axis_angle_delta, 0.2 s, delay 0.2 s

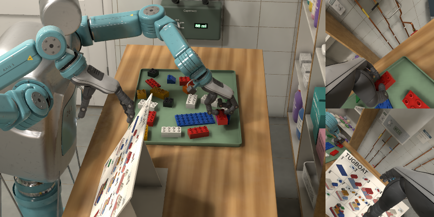R 370 -392 320, 0 0 -100, 100 0 0, 96, tips 15 -12 123, 21 106 124, 4 106 125. L 655 33 51, 1 1 -100, -99 -16 -1, 7, tips 18 -31 106, 18 -63 107, 6 -44 66. Base. Camera 619 -1457 1036, -9 84 -54, 100 9 -1

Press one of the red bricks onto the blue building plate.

right position: 0.0 0.0 0.0; rotation: -0.97 -0.08 -0.21 0.1
left position: -3.9 4.8 -1.3; rotation: 0.04 0.29 0.96 2.3; gripper: 0.0; thumb: 0.0 -0.4 -0.2; index: 0.1 0.5 -0.2; middle: 0.0 -0.2 -0.3
base: 0.0 0.0 0.0
